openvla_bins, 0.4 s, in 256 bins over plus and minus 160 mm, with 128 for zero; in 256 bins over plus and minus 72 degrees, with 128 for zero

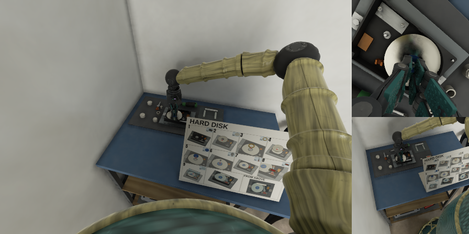R -11 -35 933, 0 70 71, -99 7 -7, 7. Base. Head -8 46. Camera 699, 0 -70 -72

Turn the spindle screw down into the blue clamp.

133 129 127 128 162 164 0 128 128 128 128 128
